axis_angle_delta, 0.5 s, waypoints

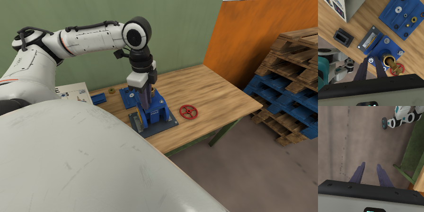R 382 -588 1128, 0 0 -100, 40 92 0, 45. L 334 291 992, 0 0 -100, 93 37 0, 26. Base. Head 40 49. Camera 130 50 1330, 50 43 -75, 64 -76 0

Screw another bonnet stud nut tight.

right position: 0.0 0.0 0.0
left position: 0.0 0.0 0.0; rotation: 0.00 0.00 1.00 61.7
base: 0.0 0.0 0.0
